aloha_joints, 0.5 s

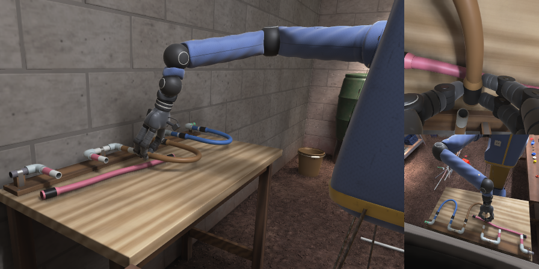R joints 95 16 -102 96 -67 -13 64, 828 106 64, 31 15 -94, -26 96 7, 20, tips 0 -21 176, 15 22 178, -15 21 177. Torso joints 623. Base. Camera -27 760 395, 65 -72 -24, -74 -67 4
[1.653, 0.280, -1.776, 1.679, -1.173, -0.226, 1.121, 0.13, 0.000, -0.021, 0.176, 0.015, 0.022, 0.178, -0.015, 0.021, 0.177, 0.623, 0.000, 0.000, 0.000]

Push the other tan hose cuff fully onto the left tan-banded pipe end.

[1.649, 0.268, -1.775, 1.656, -1.189, -0.250, 1.188, 0.04, 0.000, 0.002, 0.165, 0.015, 0.001, 0.170, -0.015, 0.002, 0.170, 0.623, 0.000, 0.000, 0.000]
